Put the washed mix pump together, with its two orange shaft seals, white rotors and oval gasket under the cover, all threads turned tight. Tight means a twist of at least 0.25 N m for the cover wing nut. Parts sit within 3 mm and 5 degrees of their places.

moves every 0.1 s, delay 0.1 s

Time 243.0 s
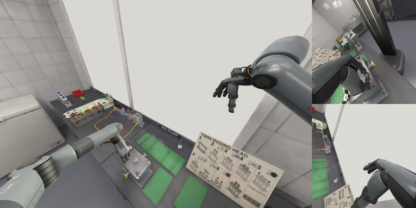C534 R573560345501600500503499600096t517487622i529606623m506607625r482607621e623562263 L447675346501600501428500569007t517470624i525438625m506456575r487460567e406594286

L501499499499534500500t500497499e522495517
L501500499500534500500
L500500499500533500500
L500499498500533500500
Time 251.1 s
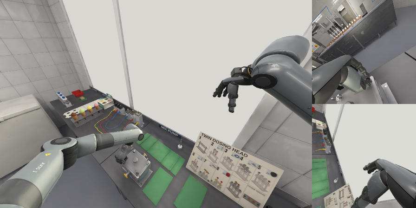C534 R573560345500600501503499600096t517487622i529606623m506607625r482607621e623562264 L446675344501600500556500583002t523465623i525437625m506456568r487459561e419585300

L501502501500503500500m500500503
Lr500500502
L501502501500500500500t495502501m500500502r500500502
L501502501501489501500t495503501i500502500m500500502
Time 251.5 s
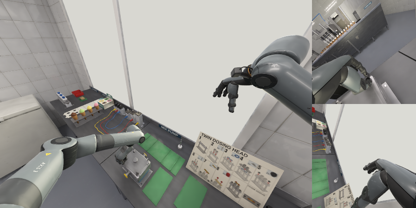C534 R573560345500600501503499600096t517487622i529606623m506607625r482607621e623562264 L446675344500600499563500578003t524466623i525437625m506456571r487459563e419585300

L501501501501476501500t494505501i500500499m500500503r500501502
L501499501501468500500t494507501i500498500m500500503r500501503
L502496501500466500500i500497500
L500490501500467501500t497504500e494496499
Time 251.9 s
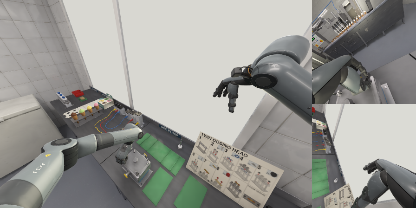C534 R573560345500600500503499600096t517487622i529606623m506607625r482607621e623562263 L447675344500600501537499593007t519470624i525437625m506456574r487460565e419587299

L500486501500471500500t499502500
L500487501500477500500
L500492499500483500500
L499495500500480500500
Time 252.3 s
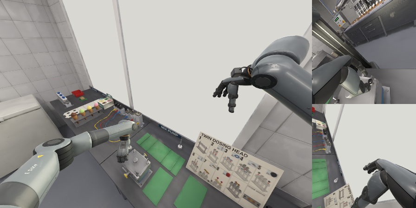C534 R573560345500600500503499600096t517487622i529606623m506607625r482607621e623562263 L447670345500600500494500600011t517473624i525434625m506456575r487460567e416585298

L499498500500474500500
L499499500500470500500
L500498500500468500500e480497487
L499498499500466500500
